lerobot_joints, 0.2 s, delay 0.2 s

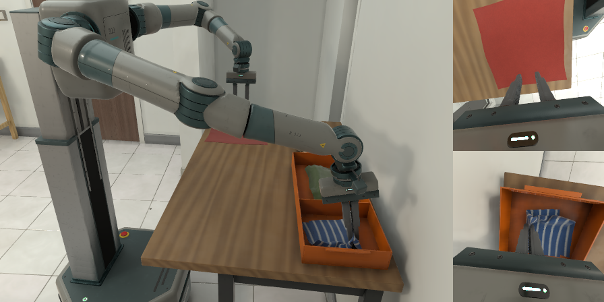R joints 75 22 -89 28 86 -63 -86, 856 -371 28, 22 0 -97, -97 -3 -22, 3. L joints 91 68 -113 117 -98 68 -40, 487 390 81, 0 -5 -100, -100 0 0, 36. Torso joints 773. Base. Camera 639 -1117 625, -13 88 -45, 99 14 -1
{"right_j1.pos": 75.5, "right_j2.pos": 22.2, "right_j3.pos": -89.1, "right_j4.pos": 27.7, "right_j5.pos": 86.1, "right_j6.pos": -62.8, "right_j7.pos": -85.6, "right_grip.pos": 2, "left_j1.pos": 91.3, "left_j2.pos": 68.1, "left_j3.pos": -112.9, "left_j4.pos": 117.2, "left_j5.pos": -98.1, "left_j6.pos": 68.2, "left_j7.pos": -40.0, "left_grip.pos": 28, "t1.pos": 772.6, "forward.pos": 0.0, "left.pos": 0.0, "turn_left.pos": 0.0}

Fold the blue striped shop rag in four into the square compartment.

{"right_j1.pos": 75.5, "right_j2.pos": 22.9, "right_j3.pos": -89.2, "right_j4.pos": 29.3, "right_j5.pos": 85.8, "right_j6.pos": -62.8, "right_j7.pos": -84.6, "right_grip.pos": 1, "left_j1.pos": 91.3, "left_j2.pos": 68.1, "left_j3.pos": -112.9, "left_j4.pos": 117.2, "left_j5.pos": -98.1, "left_j6.pos": 68.2, "left_j7.pos": -40.0, "left_grip.pos": 28, "t1.pos": 772.6, "forward.pos": 0.0, "left.pos": 0.2, "turn_left.pos": 0.0}
